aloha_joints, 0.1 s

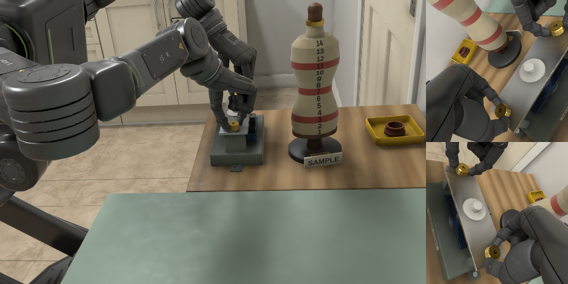R joints 101 47 -94 121 69 -57 38, 463 -83 97, -1 0 -100, 73 68 -1, 8, tips 16 32 124, 16 64 124, 6 45 62, -10 42 56, -22 42 51. L joints 121 39 -117 124 60 -52 71, 465 74 99, 1 0 -100, -89 46 -1, 8, tips 15 -31 124, 15 -63 126, 7 -45 63, -10 -43 56, -22 -42 51. Torso joints 188. Base. Camera 559 -919 518, -15 86 -48, 99 11 -10
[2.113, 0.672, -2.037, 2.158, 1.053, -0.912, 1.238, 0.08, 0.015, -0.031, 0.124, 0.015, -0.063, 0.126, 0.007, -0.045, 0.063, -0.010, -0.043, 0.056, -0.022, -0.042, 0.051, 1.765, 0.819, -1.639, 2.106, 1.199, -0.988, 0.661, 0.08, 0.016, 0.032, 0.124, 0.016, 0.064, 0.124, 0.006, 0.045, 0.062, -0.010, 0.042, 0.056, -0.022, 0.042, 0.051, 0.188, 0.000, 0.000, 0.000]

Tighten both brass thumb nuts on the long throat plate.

[2.182, 0.715, -2.120, 2.081, 1.358, -0.630, 0.648, 0.00, 0.016, -0.045, 0.120, 0.017, -0.048, 0.121, 0.007, -0.045, 0.063, -0.010, -0.043, 0.056, -0.021, -0.041, 0.052, 1.781, 0.744, -1.628, 2.174, 1.004, -1.239, 1.158, 0.00, 0.017, 0.045, 0.120, 0.017, 0.055, 0.122, 0.006, 0.045, 0.063, -0.010, 0.042, 0.056, -0.021, 0.041, 0.051, 0.184, 0.000, 0.000, 0.000]
